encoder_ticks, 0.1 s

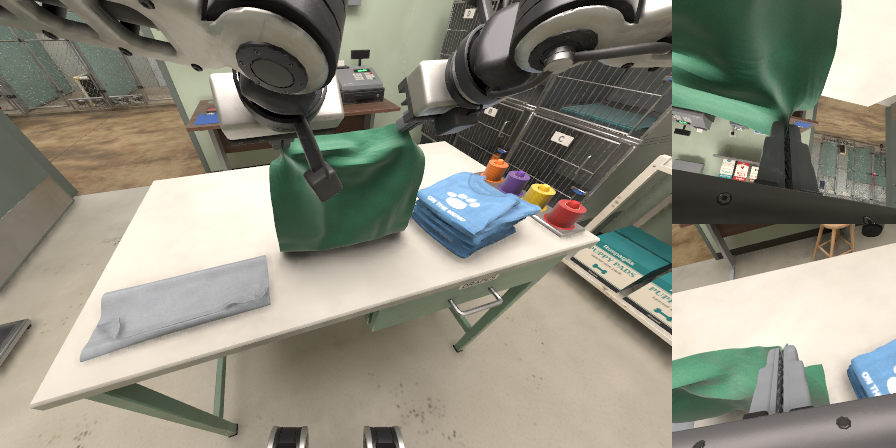R joints 131 47 -110 121 -106 57 65, 496 -114 1117, 74 25 -62, 32 -95 0, 2. L joints 127 21 -97 120 76 -100 112, 433 77 1116, 74 25 -62, -32 95 0, 2. Torso joints 364. Base. Head 0 43. Camera 123 0 1243, 73 0 -68, 0 -100 0
3542,2580,794,3420,843,2692,2785,2,3494,2289,940,3412,2915,912,3321,2,364,0,0,2048,2047,2536

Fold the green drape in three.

3538,2603,789,3465,834,2705,2803,2,3483,2274,945,3441,2933,903,3368,0,364,0,0,2048,2048,2535
